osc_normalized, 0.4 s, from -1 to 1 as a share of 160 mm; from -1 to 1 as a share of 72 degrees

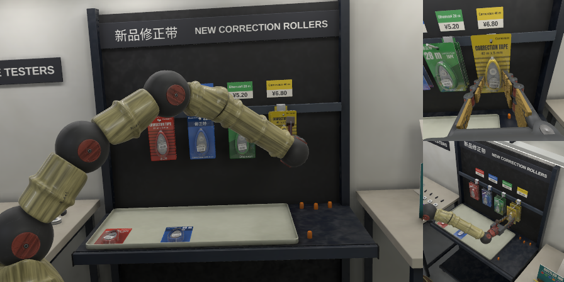R 744 -552 262, 99 9 -9, 9 -100 -1, 46. Base. Camera -862 -551 566, 97 15 -18, 14 -99 -5

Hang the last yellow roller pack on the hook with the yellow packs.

[0.090, 0.009, -0.030, 0.000, 0.000, 0.000, 0.35, 0.000, 0.000, 0.000]
